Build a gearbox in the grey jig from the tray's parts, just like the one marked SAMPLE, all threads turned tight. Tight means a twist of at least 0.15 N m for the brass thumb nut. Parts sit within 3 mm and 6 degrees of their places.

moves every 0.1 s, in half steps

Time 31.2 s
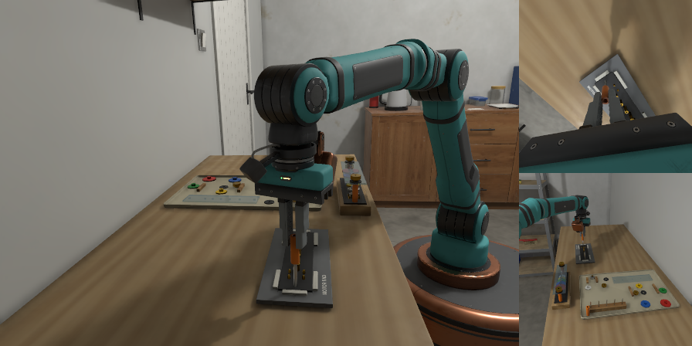C516 R510571376500600500414500552013

R501512502
R502512503
R502510503
R502508503
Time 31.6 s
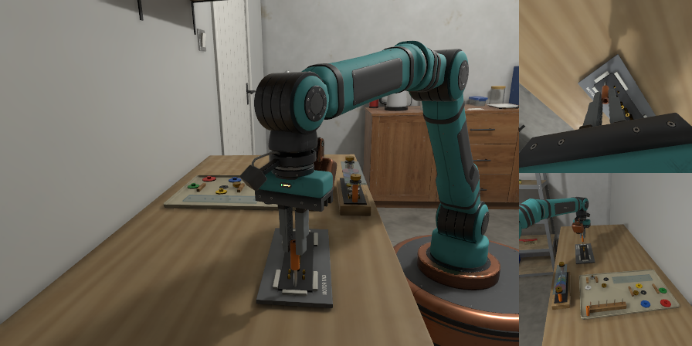C516 R510574376500600500414500552013

R501508502
R501510502
R503512501
R503510501
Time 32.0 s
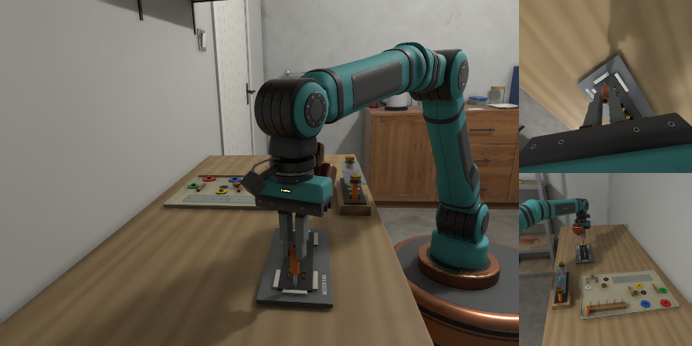C516 R510576376500600500414500552013

R503510501
R501510502
R502510503
R502510503
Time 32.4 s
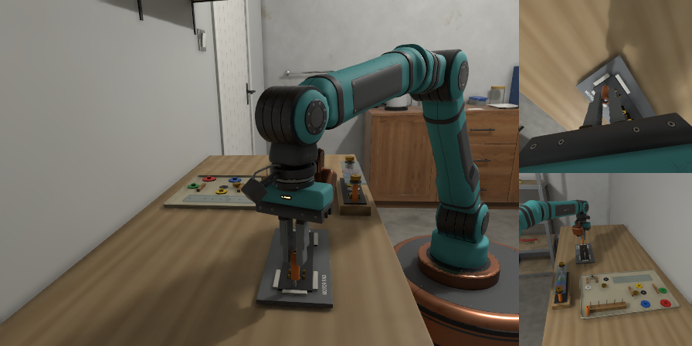C516 R510578376500600500414500552013

R501510502
R501510502
R501510502
R501508502
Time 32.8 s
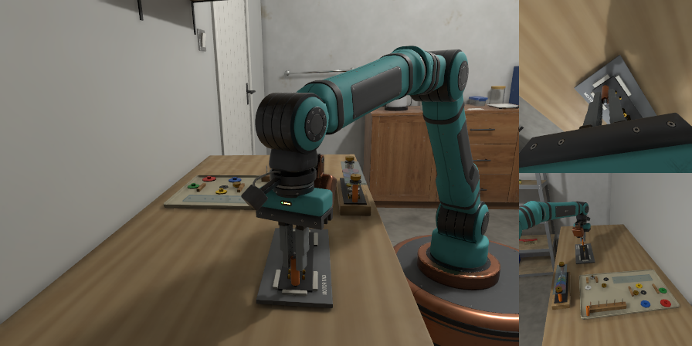C516 R510581376500600500414500552013

R502504503
hold
hold
R501498502
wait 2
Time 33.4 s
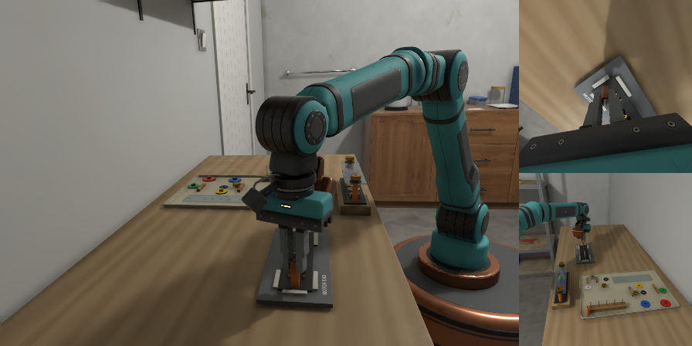C516 R510582376500600500414500552013

hold
R503496501500500500510
hold
R503494501
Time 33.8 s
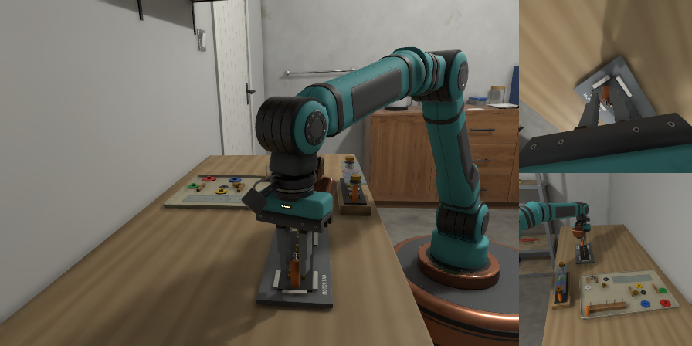C516 R510582376500600500414500552023

R502490503
R502474503
R502456508
R507446535
